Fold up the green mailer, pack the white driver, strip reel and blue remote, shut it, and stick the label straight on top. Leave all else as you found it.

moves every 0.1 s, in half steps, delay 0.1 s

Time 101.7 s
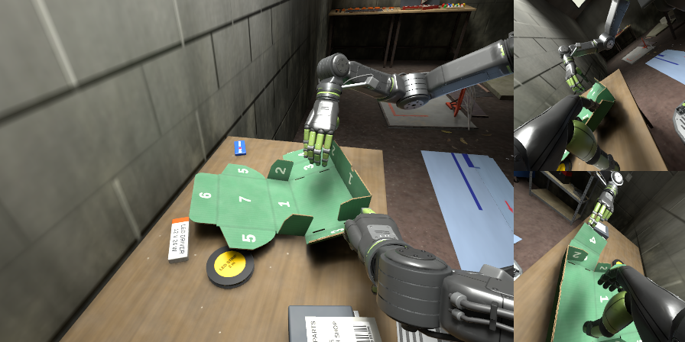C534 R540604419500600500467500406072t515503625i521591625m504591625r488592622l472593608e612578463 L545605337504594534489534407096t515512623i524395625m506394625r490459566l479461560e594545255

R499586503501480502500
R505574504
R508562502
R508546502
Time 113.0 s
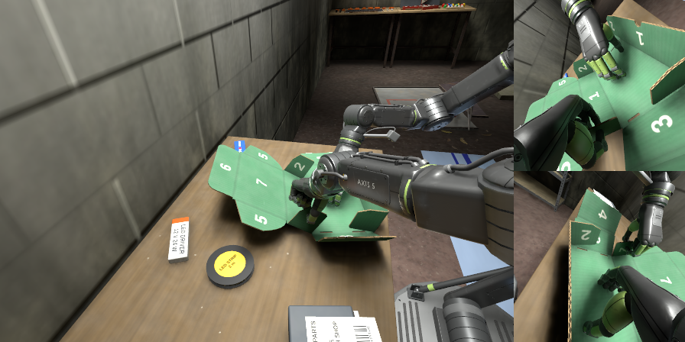C534 R554634415499600501443500418073t515503625i521591625m504590626r488592622l472593608e634598464 L523623382474596493503493400000t518465606i520450606m506455570r491460561l479460555e561544297

R504508503 Lm500500497r499499497l500499498
R506520503499500498500 L500498500m500500497l500499498
R506526503m500501499
R507526505 L498500501i505521481m500500497r500499498
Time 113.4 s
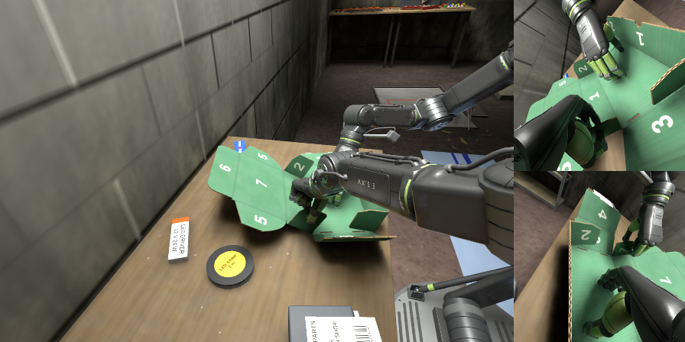C534 R554634415499600501442500418074t515502624i521591625m504591625r488592622l472593608e634598464 L523623382474596493503493400000t518464607i520451607m506454568r490459558l479459552e561544297

hold
Rt500501500
R507524505497500499500i500499500
Rm500501501
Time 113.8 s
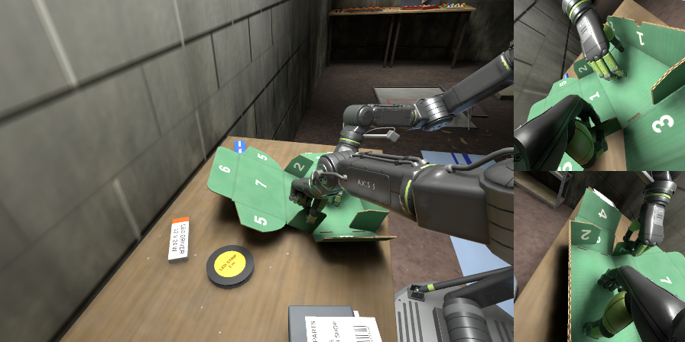C534 R554634415500600501442501418074t515502624i521591625m504591624r488592622l472593608e633598464 L523623382474596493503493400000t518464607i520451607m506453567r490458556l478459551e560544298

hold
R507524505
Rt500502500
Rm500501501 L504500500497498504500
L511502499498498508500
Rt500502501 L521506497496498514500
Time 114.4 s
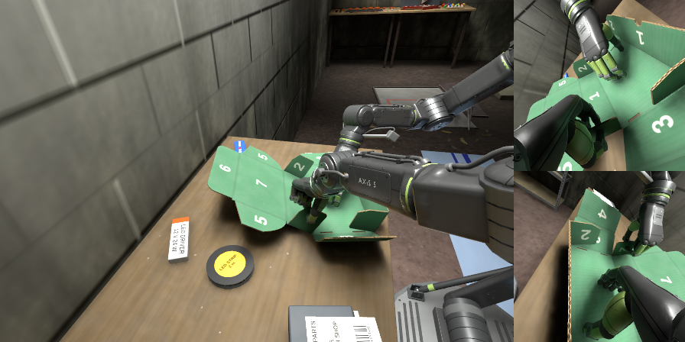C534 R554634415499600501442500418074t515502624i521591625m504591625r488592622l472593608e633598464 L523623382472596492504493400000t518464607i520451607m506453566r490458556l478459551e560544298

Rt500502501 L530512497493498517500
Rt500503501 L536518499491498521500
Rm499501501 L538524500489498522500
L536528499491496521500
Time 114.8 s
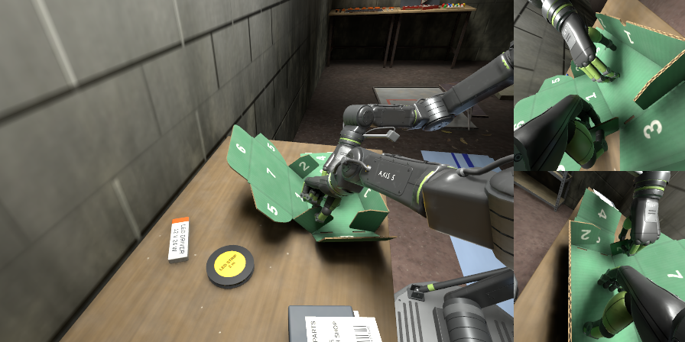C534 R554634415499600501442500418073t515503624i521590625m504591625r488592622l472593608e633598464 L529623382458590488506489401000t518464607i520451607m506453565r490458556l478459551e561545296

Rt500502501 L533530498493496520500
Rm500500501 L526530497493496520500m500501499r500499500l500499499
L521526497493496517500
Rm500499501 L514522497495496512500
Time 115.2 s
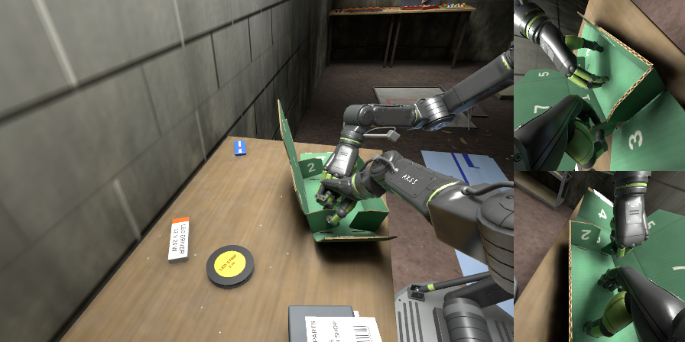C534 R554634415499600501442500418073t514503625i521590625m504592625r488592622l472593608e633598464 L535626382444581483510486401000t518464607i520451606m506453565r490458556l478458551e562553296

L508516498496498509500i505520482m500501499
Rm500499501 L504512498
L503510496
Rt501502500
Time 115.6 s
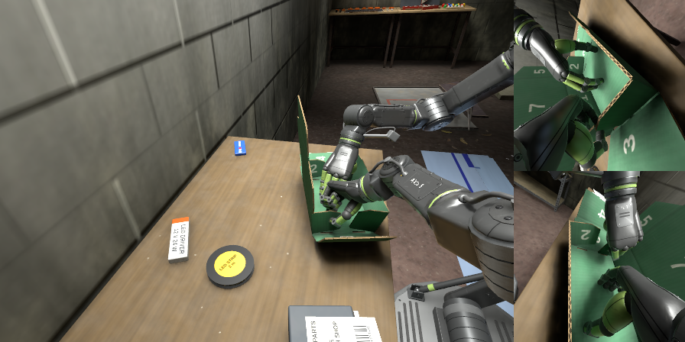C534 R554634415499600501442500418073t515503625i521590625m504591626r488592622l472593608e633598464 L536627382440577481512485402000t518464607i520451606m506454564r490457556l478458551e563557297

hold
hold
R507520505t501502500
R507512505
R506510503499502498500 L498506496
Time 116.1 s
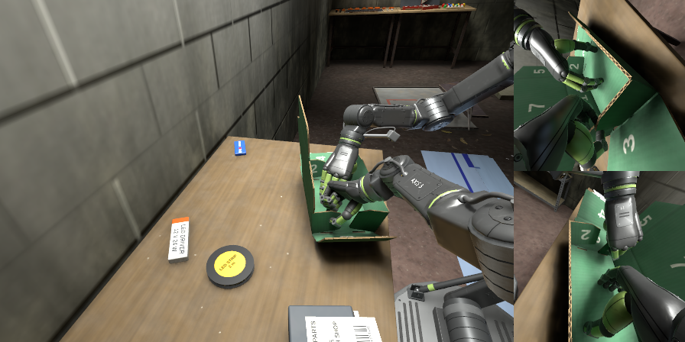C534 R554634416499600500443500418073t515504624i521590625m504592626r488592622l472593608e633598464 L537627382440577481511485402000t518464607i520451606m506454564r490457556l478458551e563557297

R507510501499506498500m501498500 L496506497499504498500
R509510500499510498500m501497500 L495506498499508498500
R512510498499512498500t503500500 L490506499497512499500
R513508495499514498500m500496500 L487508500497514499500
